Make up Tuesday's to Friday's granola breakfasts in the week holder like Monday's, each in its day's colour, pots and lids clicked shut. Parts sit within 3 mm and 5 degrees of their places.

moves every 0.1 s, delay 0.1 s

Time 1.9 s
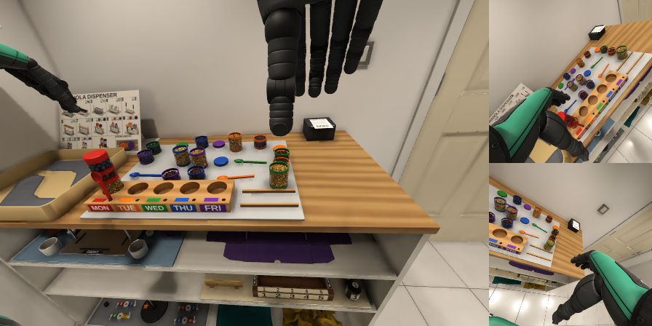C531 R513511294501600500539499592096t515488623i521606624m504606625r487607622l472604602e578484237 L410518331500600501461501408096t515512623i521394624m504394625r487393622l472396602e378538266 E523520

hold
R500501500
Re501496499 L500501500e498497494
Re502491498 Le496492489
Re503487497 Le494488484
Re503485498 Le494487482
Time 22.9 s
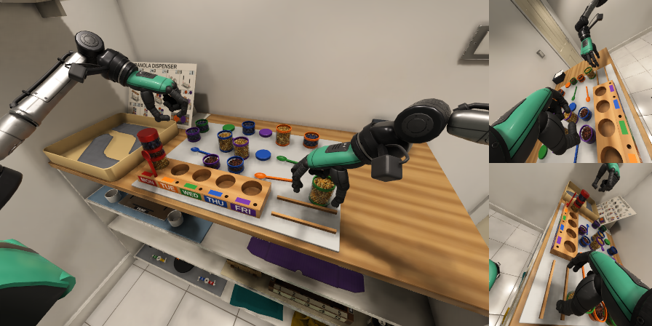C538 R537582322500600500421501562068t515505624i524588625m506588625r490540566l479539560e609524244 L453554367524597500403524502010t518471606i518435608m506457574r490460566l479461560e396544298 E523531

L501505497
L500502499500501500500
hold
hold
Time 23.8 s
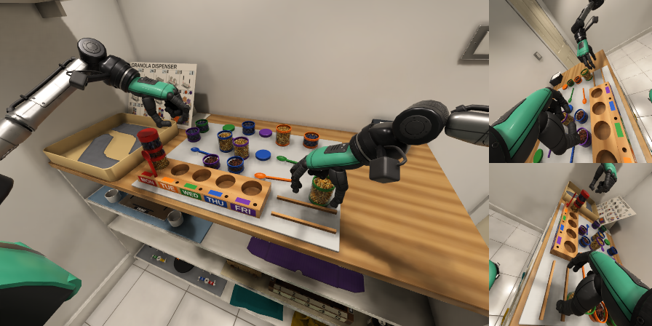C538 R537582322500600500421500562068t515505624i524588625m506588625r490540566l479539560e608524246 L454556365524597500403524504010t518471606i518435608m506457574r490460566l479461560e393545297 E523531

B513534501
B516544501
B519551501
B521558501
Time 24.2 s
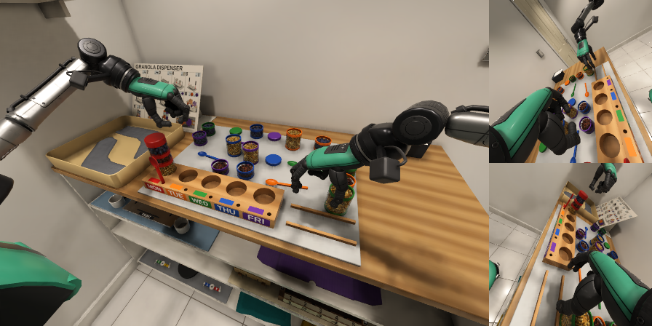C538 R537582322500600500421500562068t515505624i524588625m506588625r490540566l479539560e606524246 L454556365524597500403524504010t518471606i518435608m506457574r490460566l479461560e392545298 E523531

B523562501
B524566501
B524567501
B524567502
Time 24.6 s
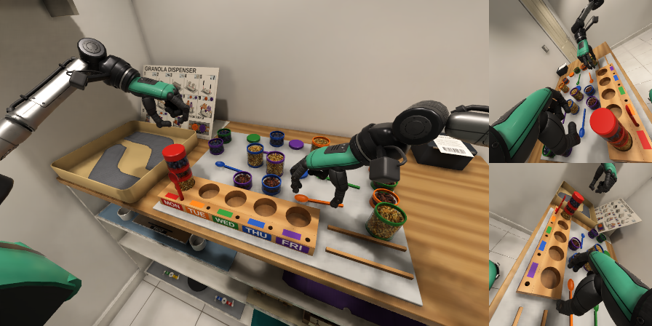C538 R537582322500600500421500562068t515505624i524588625m506588625r490540566l479539560e606524247 L454557365524597499403524504010t518471606i518435608m506457574r490460566l479461560e392545298 E523531

B524564501
B523561501
B520556501
B518549501
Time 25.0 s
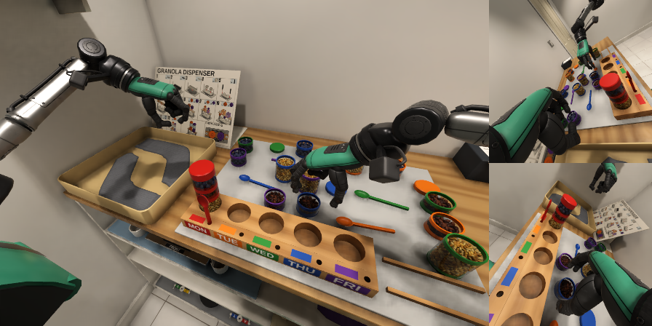C539 R537582322500600500421500562068t515505624i524588625m506588625r490540566l479539560e607524246 L454557365525597499403525504010t518471606i518435608m506457574r490460566l479461560e393545297 E523531

B515541501
B512532501
B508522501
B504511500
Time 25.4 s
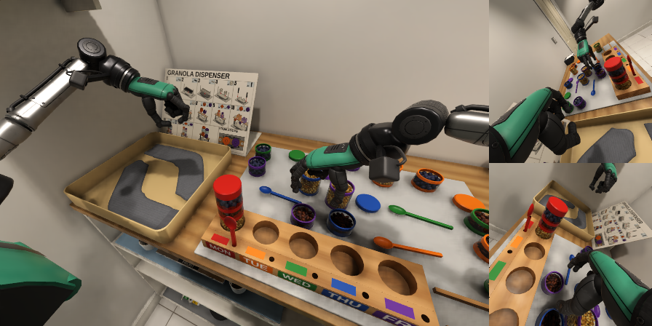C539 R537582321500600500421501561068t515505624i524588625m506588625r490540566l479539560e609524244 L454557365525597499403525504010t518471606i518435608m506457574r490460566l479461560e395545296 E523531

hold
hold
hold
hold
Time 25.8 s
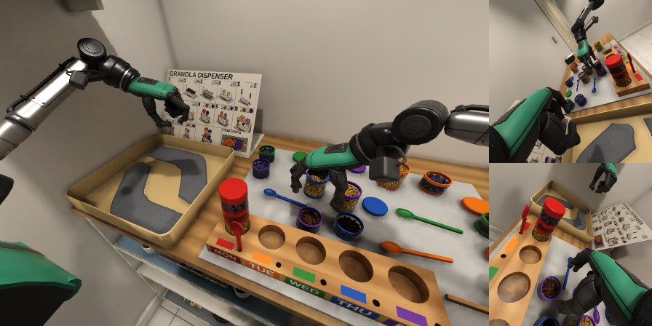C538 R537582322500600500421500562068t515505624i524588625m506588625r490540566l479539560e609524244 L454557365524597499403524504010t518471606i518435608m506457574r490460566l479461560e395545296 E523531

hold
R498509502
R498516502500501500500
R499519502
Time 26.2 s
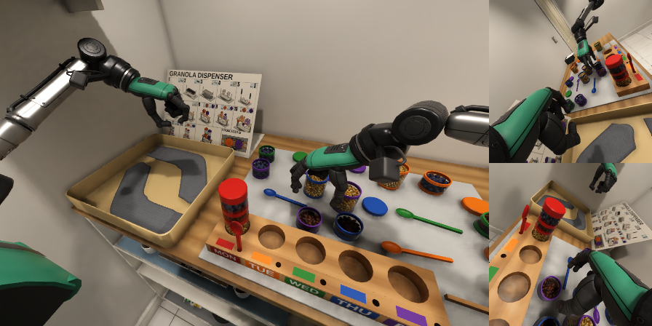C539 R537584322500600500421500562068t515505624i524588625m506588625r490540566l479539560e609525245 L454557365524597499403524504010t518471606i518435608m506457574r490460566l479461560e395545296 E523531

R499515502
R499510501
hold
hold
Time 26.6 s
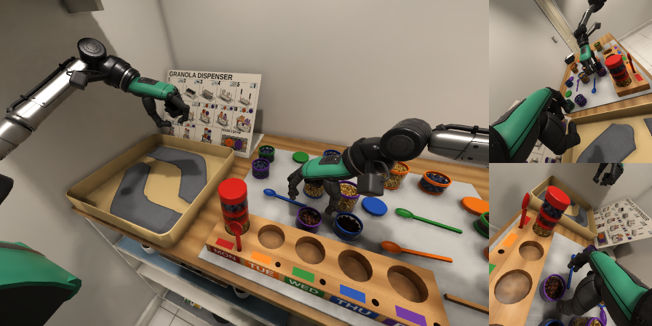C538 R536589323500600500422500562068t515505624i524588625m506588625r490540566l479539560e608527246 L454557365524597499403524504010t518471606i518435608m506457574r490460566l479461560e395545296 E523531

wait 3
R500499499
hold
hold
R500499500
hold
R500501499
R500506496
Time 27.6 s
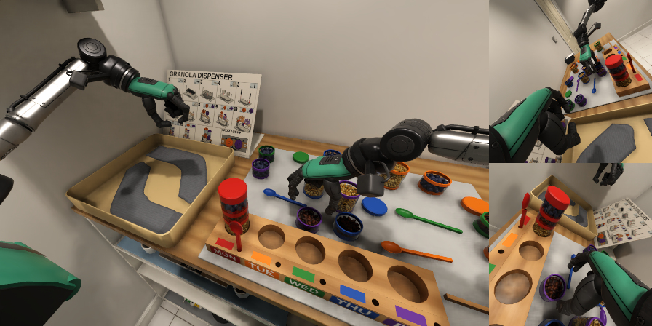C538 R536589323500600500422500562068t515505624i524588625m506588625r490540566l479539560e609527246 L454557365524597499403524504010t518471606i518435608m506457574r490460566l479461560e395545296 E523531

R500513493
R500519492e502503498
R500522493
R500519496
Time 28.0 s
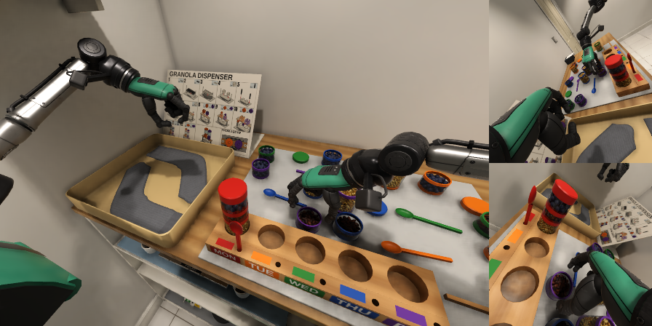C538 R536595320500600500422500562068t515505624i524588625m506588625r490540566l479539560e609528245 L454557365524597499403524504010t518471606i518435608m506457574r490460566l479461560e395545296 E523531

R499514498
R500507500
R500502500
hold
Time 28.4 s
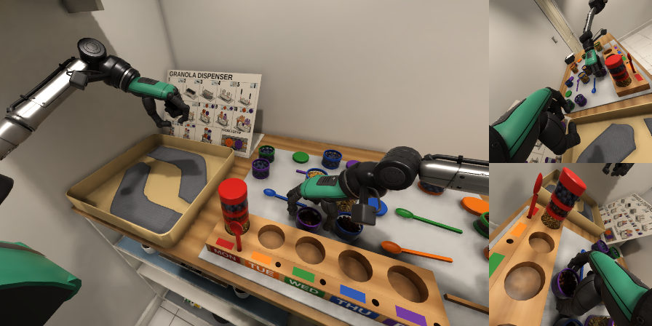C538 R536600320500600500422500562068t515505624i524588625m506588625r490540566l479539560e609530246 L454557365524597499403524504010t518471606i518435608m506457574r490460566l479461560e395545296 E523531

hold
R500499500500501500500t500506500i500494500m500494500
Rt500512500i500489500m500489500
R500500499500502500500t500512500i500488500m500488500
Rt500511500i500488500m500488500
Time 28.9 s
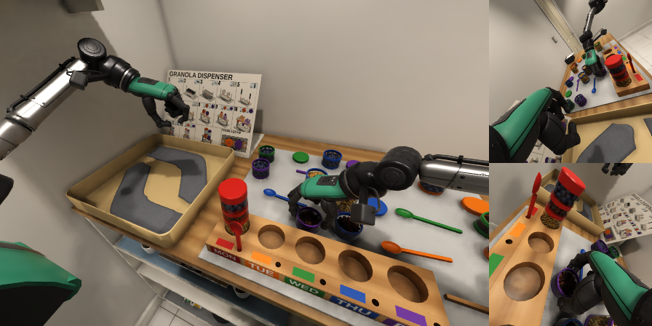C538 R536600320500600500422500563053t515512624i524581625m506581625r490540566l479539560e609530245 L454557365524597499403524504010t518471606i518435608m506457574r490460566l479461560e395545296 E523531

R500500500500502500500t500508499i499496499m500497499
R500499500t502530494i498488498m500489496r500500497l500500498
R501492500t505548484i497479495m500480493
R502482501t506552480i498474494m500476492r500500497l501500497
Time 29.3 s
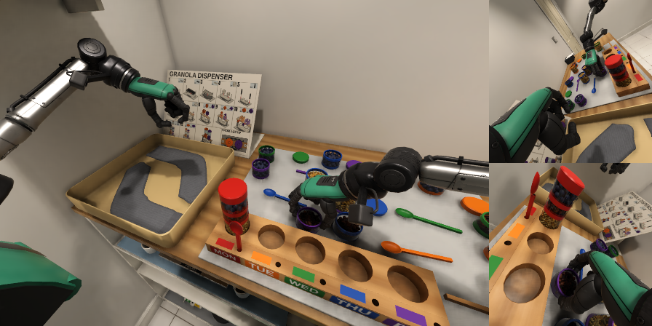C538 R536599319500600500424500565049t515514624i524579625m506578625r490540564l479539558e609529245 L454557365524597499403524504010t518471606i518435608m506457574r490460566l479461560e395545296 E523531

R508469504t506552478i497471492m499473490r500500497
R515461507500499500500r500500497l501501497e504487491
R525460512r500500497
R532463515r500500497l500500498
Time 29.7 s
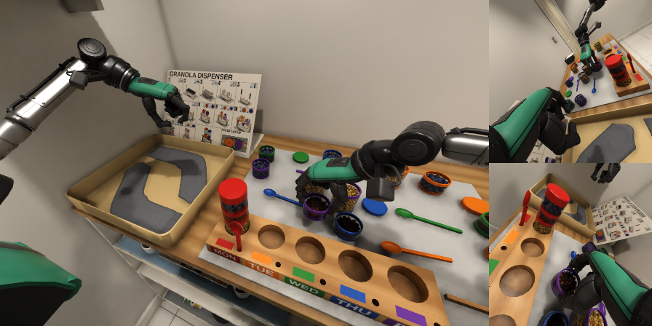C538 R540587321500600500423500564048t515515624i523579625m505578625r490540561l479540555e610526243 L454557365524597499403524504010t518471606i518435608m506457574r490460566l479461560e395545296 E523531

R537467518l500500498
R538471519500499500500r500501497l500500498
R535479517
R529487514501499500500t504551478l500501498
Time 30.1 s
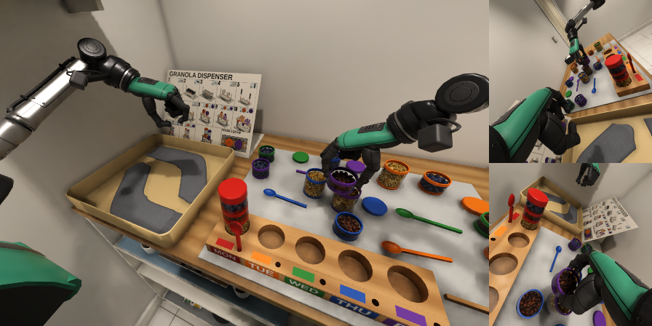C538 R557573329500600500423500563048t516515624i523579625m504578625r490541558l479540553e612525240 L454557365524597499403524504010t518471606i518435608m506457574r490460566l479461560e395545296 E523531

R520496509e500500500
R512503505500499500500r499501499
R505505502
R501502501
